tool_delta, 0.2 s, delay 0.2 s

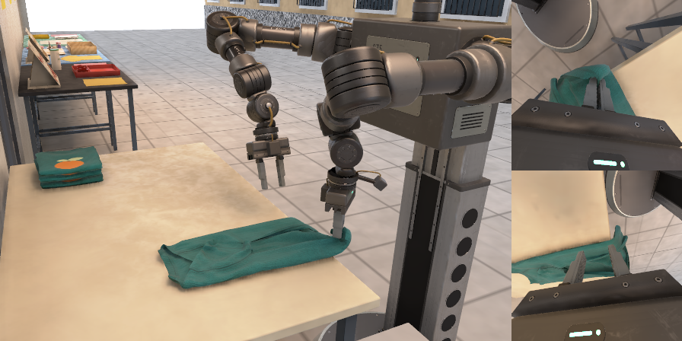R 54 487 1154, 15 93 -34, 91 0 42, 42. L 203 530 966, 0 100 -1, -39 -1 -92, 3. Base. Camera 583, 0 36 93, 100 -1 0

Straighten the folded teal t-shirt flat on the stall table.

R500500500 L502498502500500504497 B500500500
